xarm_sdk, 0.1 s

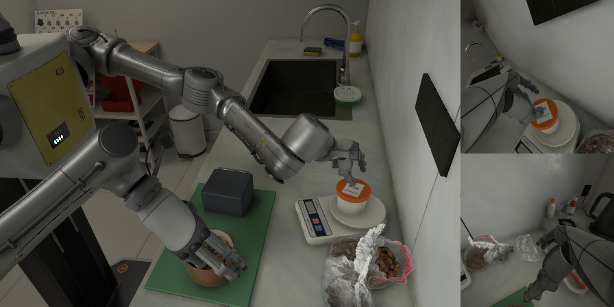R 574 -281 224, 39 32 -87, 64 -77 1, 101, tips 9 -7 134, 26 110 135, 7 110 135, -11 44 71. L 836 10 141, 27 0 -96, -41 -91 -11, 12, tips 18 -47 132, 26 -103 136, 7 -48 67, -12 -47 60. Base. Camera 703 -651 686, -20 80 -57, 98 17 -10
right.set_servo_cartesian([573.6, -280.6, 223.9, 179.6, -29.9, 40.1])
right.set_gripper_position(824)
right.move_thumb(9.2, -7.1, 133.5)
right.move_index(25.8, 109.5, 135.3)
right.move_middle(7.1, 109.7, 135.4)
right.move_ring(-10.7, 43.8, 71.5)
left.set_servo_cartesian([836.2, 9.9, 141.2, -173.4, -14.6, -25.8])
left.set_gripper_position(98)
left.move_thumb(18.2, -47.4, 132.5)
left.move_index(25.7, -102.7, 136.5)
left.move_middle(6.7, -48.2, 67.5)
left.move_ring(-11.5, -47.0, 60.0)
base.move(0.0, 0.0, 0.0)

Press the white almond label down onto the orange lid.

right.set_servo_cartesian([574.0, -280.6, 223.5, 179.6, -29.9, 40.1])
right.set_gripper_position(825)
right.move_thumb(9.6, -7.2, 133.6)
right.move_index(25.7, 109.6, 135.5)
right.move_middle(7.1, 109.6, 135.4)
right.move_ring(-10.7, 43.7, 71.6)
left.set_servo_cartesian([836.2, 9.8, 140.6, -173.4, -14.5, -25.8])
left.set_gripper_position(86)
left.move_thumb(18.2, -47.6, 132.9)
left.move_index(25.7, -99.2, 136.5)
left.move_middle(6.6, -48.1, 67.8)
left.move_ring(-11.0, -46.3, 60.3)
